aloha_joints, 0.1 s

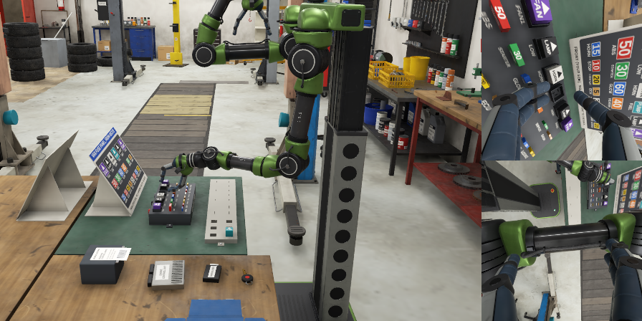R joints 0 78 130 0 111 0, 258 -223 1500, 0 0 -100, 100 0 0, 126, tips 0 -75 146, 12 74 147, -12 74 147. L joints -28 0 89 -52 -17 -133, 609 2 896, 63 -9 -77, 73 -28 62, 36, tips 0 27 146, 12 -26 146, -12 -26 147. Torso joints 701. Base. Camera 358 1816 1647, -3 -94 -33, -100 2 2
[-0.488, 0.000, 1.557, -0.902, -0.289, -2.322, 0.29, 0.000, 0.027, 0.146, 0.012, -0.026, 0.146, -0.012, -0.026, 0.147, 0.008, 1.369, 2.271, 0.005, 1.944, -0.004, 1.00, 0.000, -0.075, 0.146, 0.012, 0.074, 0.147, -0.012, 0.074, 0.147, 0.701, 0.000, 0.000, 0.000]

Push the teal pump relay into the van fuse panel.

[-0.399, -0.108, 1.602, -1.079, -0.034, -2.278, 0.29, 0.000, 0.027, 0.146, 0.012, -0.025, 0.146, -0.012, -0.026, 0.147, 0.008, 1.369, 2.271, 0.006, 1.945, -0.004, 1.00, 0.000, -0.075, 0.146, 0.012, 0.074, 0.147, -0.012, 0.074, 0.147, 0.701, 0.000, 0.000, 0.000]
